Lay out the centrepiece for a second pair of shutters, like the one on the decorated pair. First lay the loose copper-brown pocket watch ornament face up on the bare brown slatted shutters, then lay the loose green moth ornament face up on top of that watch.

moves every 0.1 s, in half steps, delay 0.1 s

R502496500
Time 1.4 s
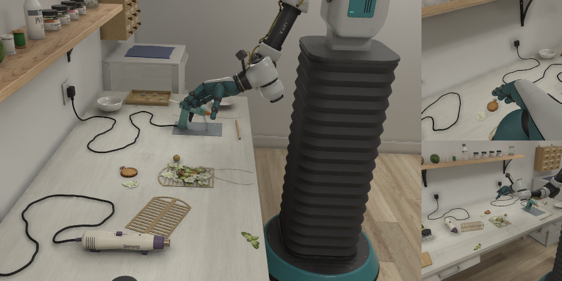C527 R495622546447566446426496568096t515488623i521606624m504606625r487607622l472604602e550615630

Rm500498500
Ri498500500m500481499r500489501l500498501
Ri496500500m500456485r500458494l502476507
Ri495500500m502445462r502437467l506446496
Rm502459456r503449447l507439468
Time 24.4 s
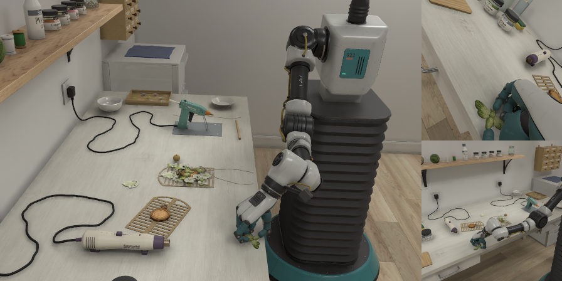C527 R534688477500600499412500453019t516522606i517569607m506544572r490540565l479539558e576645568

Rm500500497r500500497
Rm500500497r500500497l500500497
Rt500503499m500500497
Ri500496499m500500497r500500497l500501498
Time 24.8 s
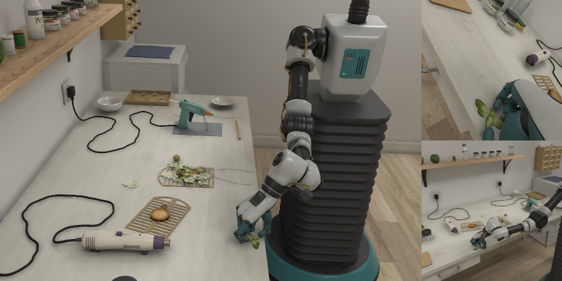C527 R534688478500600500412500453019t517523606i518570607m506544569r490540561l479539555e576645568

hold
R501496504m500500497r500501498l500501498
R493482507500496500500
R481464511500492500500
R454450520500480500500r499501499l500501499
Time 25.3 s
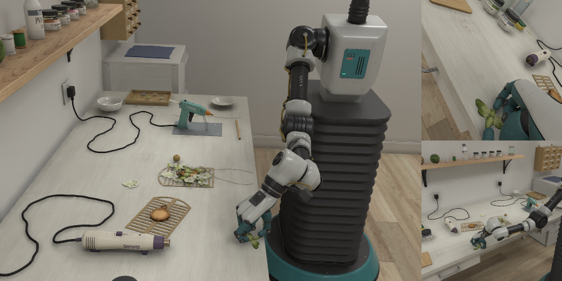C527 R533687478500600500412500452018t517523606i517570607m506544565r490541558l479540553e575646568

R429448529500468500500
R404456537500460500500
R388464541500454500500
R385476543500450500500
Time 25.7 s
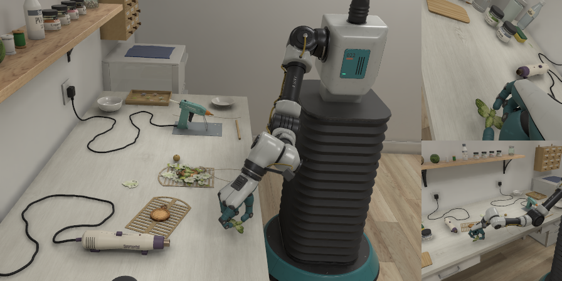C527 R520678483500600500423500436018t517523606i517570607m506544564r490542557l478541552e563648574

R385482543500450500500
R385490543500450500500
R391494543498452500500
R398500540498456500500
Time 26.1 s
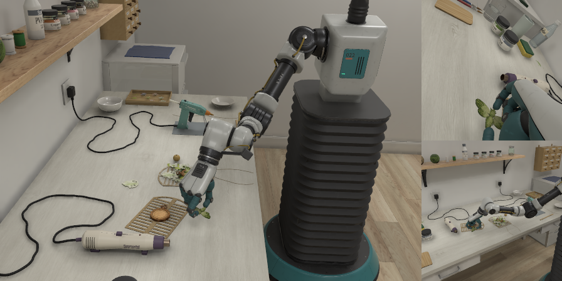C527 R495675491500600500450500413018t517523606i517570607m506544564r490542557l478541552e541644583

R412502536500460500500
R425506530500466500500
R439510524498472500500
R456514518498480500500
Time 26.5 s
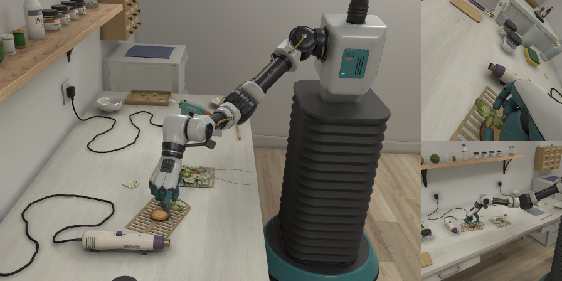C527 R476676498500600500477500403018t517523606i517570607m506544564r490542557l478541552e528633586

R476514513500488500500
R491508507500494502500
hold
hold
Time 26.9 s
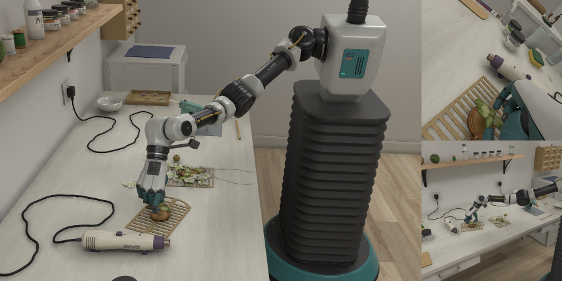C527 R469680500501600500487500401018t517523606i517570607m506544564r490542557l478541552e527625581

hold
hold
R505496505
R507494507
R507494507
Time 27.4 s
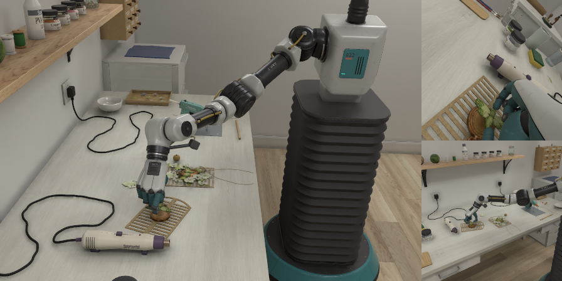C527 R469680500500600500487500401018t517523606i517570607m506544564r490542557l478541552e527626581

hold
hold
R504504501
R504514499
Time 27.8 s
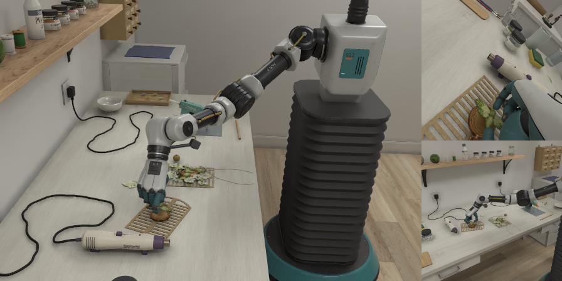C527 R469680501500600500487500401018t517523606i517570607m506544564r490542557l478541552e527627582

R506518501
R504514503500500500500
R504510503
R504504503
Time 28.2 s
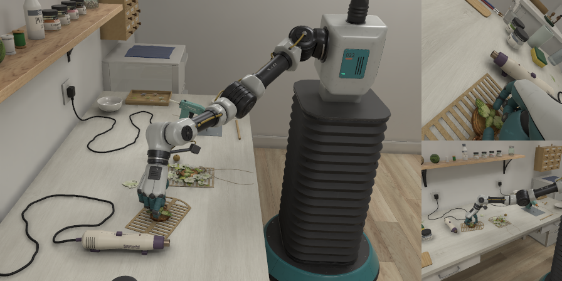C527 R469684500500600500487500401018t517523606i517570607m506544564r490542557l478541552e528625580

hold
R505498505
hold
hold
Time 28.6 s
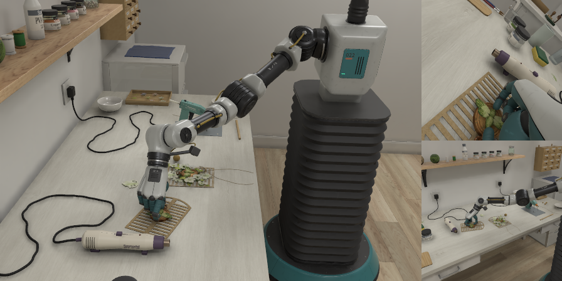C527 R469685500500600500487500401018t517524606i517570607m506544564r490542557l478541552e528624579

R504496503t499502499i501496499
R504494503t500501500i500499500
Rt500499500i500501500
R505492505t500496500i500503500
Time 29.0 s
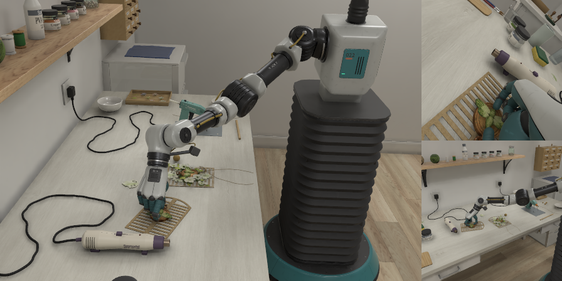C527 R469685500500600500487500401018t517524606i517570608m506544564r490542557l478541552e528624578

Rt498494501i499506500
R505490505t499494501i499507500m500499504r500499504l500500502
R504484503m500500506l500500503
R504472503i500502500m500500506l500499503
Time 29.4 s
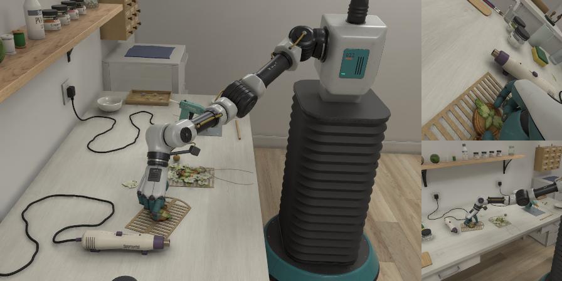C527 R469685500500600500487500401027t515518607i516575608m506544565r490541558l478541552e528625579

R502446500498500502500m500500506r500500502l500499502
R498424498495500505500m500500504r500500502l501498504
R494420497484500514500r500500502
R494434497475500523500r500500502l501499503
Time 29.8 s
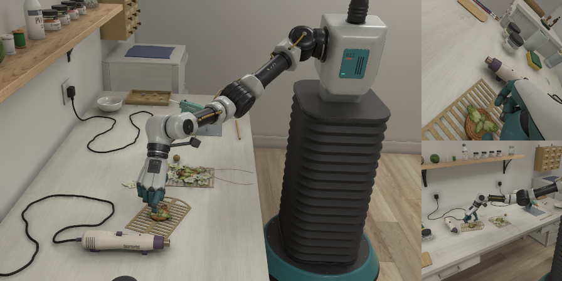C527 R469676499498600498487498401029t516516607i516577608m506543573r490541562l478540556e526626582

R494444497464500533500r500500502
R493446493457500538500r500500502
R495450493455500538500l500500501
R497454490456500536500
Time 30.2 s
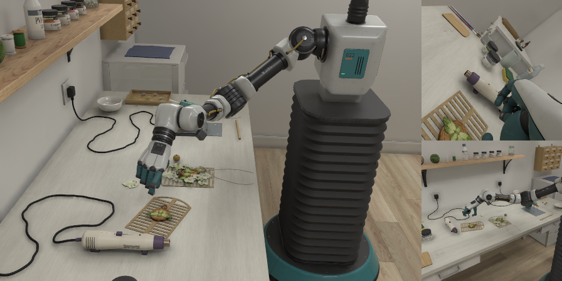C527 R466664497478595476490474404029t516516607i516577608m506544574r490541565l479539559e521634599

R495454491466500531500
R493456491473500524500
R493468493484500514500
hold
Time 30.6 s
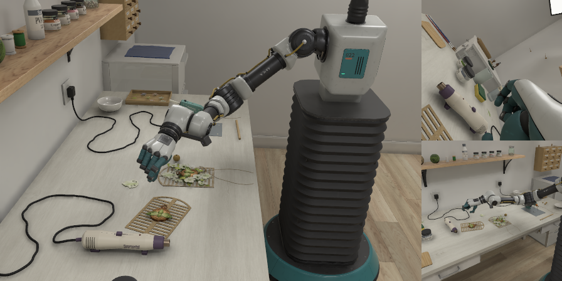C527 R464654494459579454499449414029t516516607i516577608m506544574r490541565l478539560e519637608

hold
hold
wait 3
R502498502
hold
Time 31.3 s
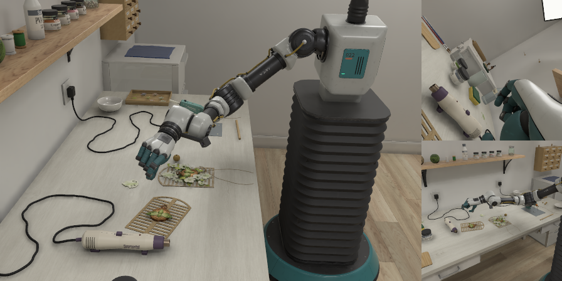C527 R463653493457577452500447415029t516516607i516577608m506544574r490541565l478539560e520637608

hold
hold
hold
hold
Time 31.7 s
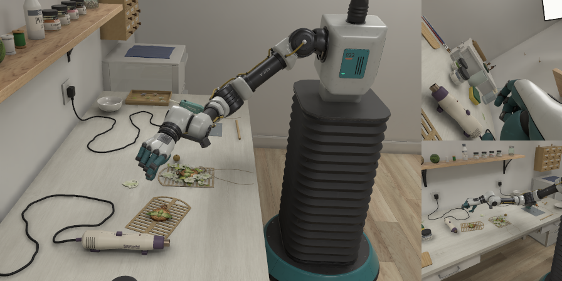C527 R463653493457577452500447415029t516516607i516577608m506544574r490541565l478539560e520637607

hold
hold
hold
hold
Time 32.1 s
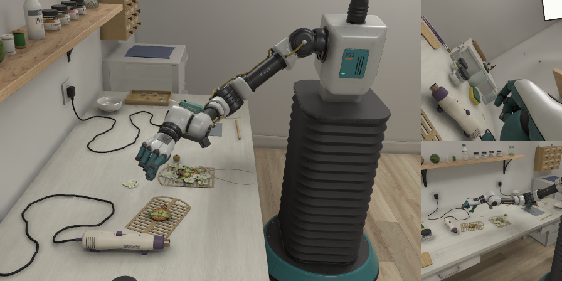C527 R463653493457577452500447415029t516516607i516577608m506544574r490541565l478539560e520637607

done
